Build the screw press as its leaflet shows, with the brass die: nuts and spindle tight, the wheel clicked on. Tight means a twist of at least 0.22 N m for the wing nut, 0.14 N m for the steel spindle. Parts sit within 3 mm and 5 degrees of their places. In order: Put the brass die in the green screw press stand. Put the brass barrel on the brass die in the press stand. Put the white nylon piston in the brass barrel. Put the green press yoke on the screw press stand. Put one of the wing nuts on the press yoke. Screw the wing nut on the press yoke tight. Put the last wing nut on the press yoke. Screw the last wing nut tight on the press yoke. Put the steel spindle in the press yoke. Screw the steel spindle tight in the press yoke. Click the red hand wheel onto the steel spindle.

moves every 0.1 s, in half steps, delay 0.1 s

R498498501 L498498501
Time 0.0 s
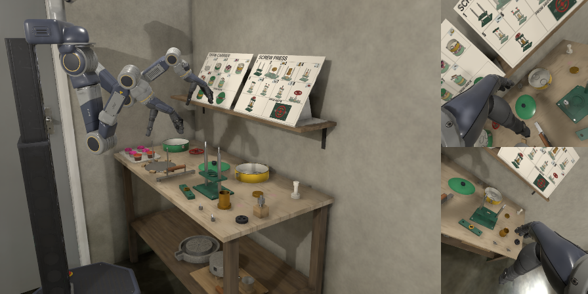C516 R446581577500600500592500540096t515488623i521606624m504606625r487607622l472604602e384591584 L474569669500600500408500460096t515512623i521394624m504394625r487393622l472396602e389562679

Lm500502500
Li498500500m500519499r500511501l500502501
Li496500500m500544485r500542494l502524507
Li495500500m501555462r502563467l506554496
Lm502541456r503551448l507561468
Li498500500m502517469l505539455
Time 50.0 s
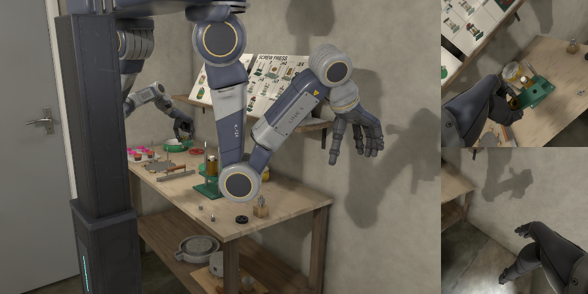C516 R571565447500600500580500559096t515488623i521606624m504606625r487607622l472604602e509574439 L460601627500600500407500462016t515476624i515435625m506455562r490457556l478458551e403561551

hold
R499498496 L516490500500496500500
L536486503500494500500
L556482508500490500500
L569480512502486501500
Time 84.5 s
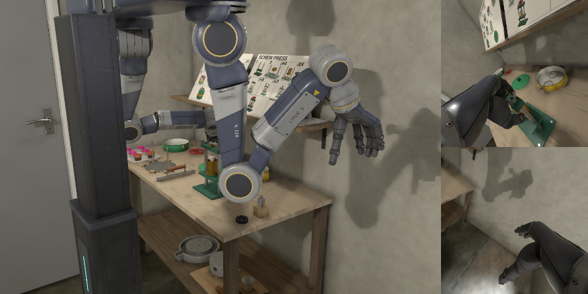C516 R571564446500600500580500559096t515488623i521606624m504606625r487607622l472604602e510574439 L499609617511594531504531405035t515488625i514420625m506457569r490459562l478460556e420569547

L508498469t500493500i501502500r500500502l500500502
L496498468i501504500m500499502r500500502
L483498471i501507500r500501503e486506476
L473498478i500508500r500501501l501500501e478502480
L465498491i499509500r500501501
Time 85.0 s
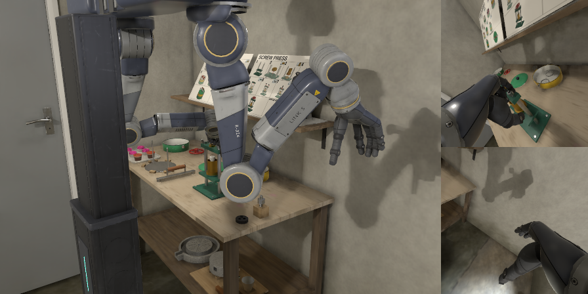C516 R572564446500600500580500559096t515488623i521606624m504606625r487607622l472604602e510574439 L499609610512594531503531405031t515483624i517417625m506456574r490459566l478460558e419571543

L461498506i499509500
L468500519i498506500
L476500527l500501501
L488502532i498499500
L502502533i498496500
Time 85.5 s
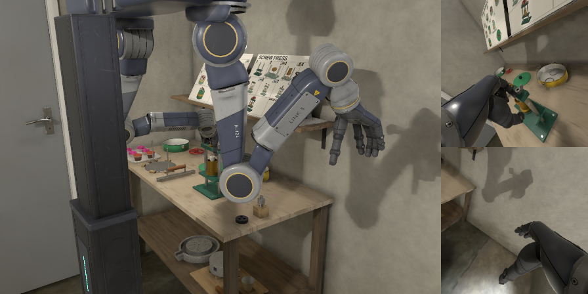C516 R571564446500600500580500559096t515488623i521606624m504606625r487607622l472604602e510574439 L493609613511594531504531405025t515483624i516430625m506456574r490460566l479461559e414570542

L516502527i499494500
L524500519i499493500
L530498506i500494500
L529498491i500495500
L524498479i501497501
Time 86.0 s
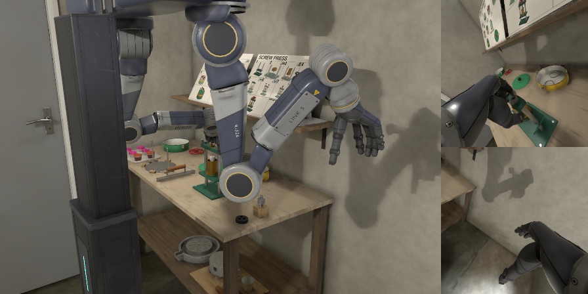C516 R571564447500600500580500559096t515488623i521606624m504606625r487607622l472604602e510574439 L498610618511595531504531405028t515483624i514423625m507456574r490460566l479461560e419569547

L516498471
L504498468i502502501
L492498467i502505500e491504479
L482498473i501508500
L472498482i500509499
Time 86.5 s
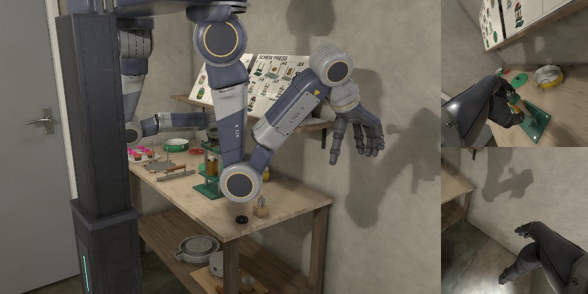C516 R572564446500600500580500559096t515488623i521606624m504606625r487607622l472604602e510574439 L500610611511594531504531405031t515483624i516417626m506456574r490460566l479461560e420570544

L464500495i499509499
L463500507
L470498521
L480500530
L493502533i498497500
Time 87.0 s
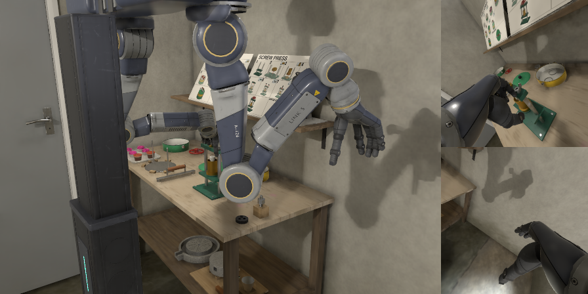C516 R571564446500600500581500559096t515488623i521606624m504606625r487607622l472604602e510574439 L493609612512594531504531405025t515483624i516430625m506456574r490460566l479461560e414570541

L504502532i498495500
L516502525i498494501
L527500515i500493501
L521498507i500494501
Li501495500
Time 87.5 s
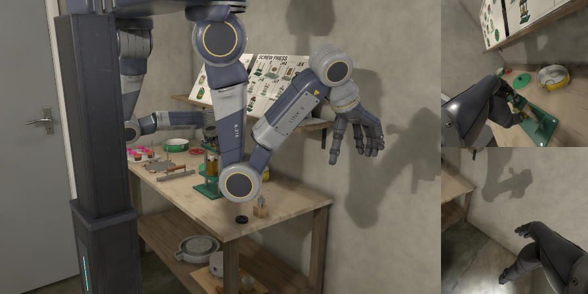C516 R571564447500600500580500559096t515488623i521606624m504606625r487607622l472604602e510574439 L497610618511595531504531405027t515483624i514425625m507456574r490460566l479461560e418569546

L501498498
Li501499500
Li501501500
Li501502500
L503498495i501503500
